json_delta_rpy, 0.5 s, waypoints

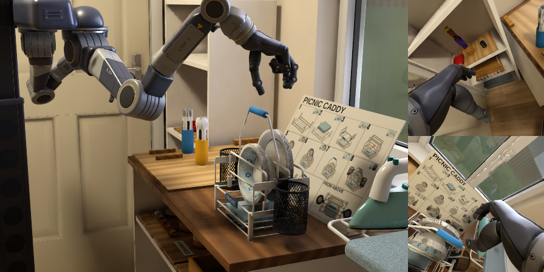R 345 -702 340, 12 -18 -98, 97 -19 15, 55, tips 15 12 124, 23 82 126, 6 83 125, -10 40 66, -21 39 60. L 405 220 177, 0 0 -100, -100 0 0, 96, tips 15 12 123, 21 -106 124, 4 -106 125, -13 -107 122, -28 -104 102. Base. Camera -526 -1711 530, 54 81 -23, 83 -55 0

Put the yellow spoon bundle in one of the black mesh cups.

{"right": {"position": {"x": 92.8, "y": 169.7, "z": -43.2}, "rotation": {"roll": 3.9, "pitch": 0.5, "yaw": 12.1}, "grip": 0.58, "thumb": {"thumb_x": -0.1, "thumb_y": -0.3, "thumb_z": 0.0}, "index": {"index_x": 0.0, "index_y": 0.5, "index_z": 0.0}, "middle": {"middle_x": 0.0, "middle_y": -0.5, "middle_z": 0.0}, "ring": {"ring_x": -0.4, "ring_y": -0.1, "ring_z": -0.1}, "little": {"little_x": 0.3, "little_y": 0.3, "little_z": -0.1}}, "left": {"position": {"x": 0.1, "y": 0.1, "z": -0.1}, "rotation": {"roll": 0.0, "pitch": -0.1, "yaw": 0.0}}}
